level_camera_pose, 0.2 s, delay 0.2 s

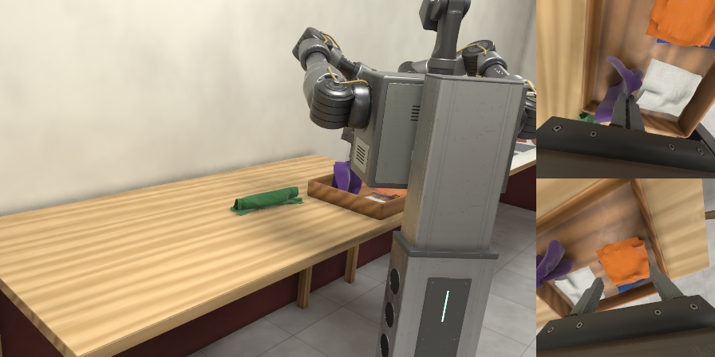R 506 384 1780, 0 100 0, 82 0 57, 79. L 328 413 1675, -7 99 7, 72 10 -68, 3. Base. Camera 1346, 2 28 96, 100 -7 0
R626596695500600500582500557079 L582603669493599507572510432003 B500500500

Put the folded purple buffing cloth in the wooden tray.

L589606663488599511572516432000
